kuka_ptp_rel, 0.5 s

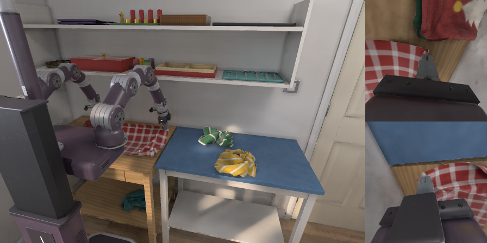R joints 6 54 16 74 1 15 83, 614 -246 917, 35 -3 -94, -94 -1 -35, 2. L joints 5 56 17 73 0 14 -95, 610 237 899, 34 3 -94, 94 -1 34, 3. Torso joints 793. Base. Camera -578 -639 1537, 88 20 -42, 23 -97 1

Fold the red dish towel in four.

R: PTP_REL {A1 -0.52, A2 9.91, A3 -4.05, A4 -11.71, A5 0.12, A6 2.68, A7 0.50}
R: GRIP(0.0)
L: PTP_REL {A1 -0.13, A2 8.12, A3 -3.33, A4 -9.58, A5 0.83, A6 1.53, A7 -0.71}
L: GRIP(4.1)
